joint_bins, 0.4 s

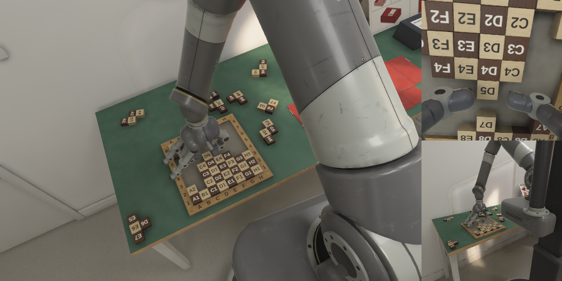R joints -5 44 15 119 -34 23 -60, 486 142 42, -1 1 -100, -11 99 1, 35, tips 0 -32 158, 30 125 157, 0 27 161, -30 126 156. Torso joints 818. Base. Camera 43 188 775, 55 -9 -83, -33 -94 -12

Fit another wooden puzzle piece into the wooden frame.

115 121 143 134 109 135 100 80 128 128 127 128 128 127 128 129 128 128 127 129 128 128 128 128
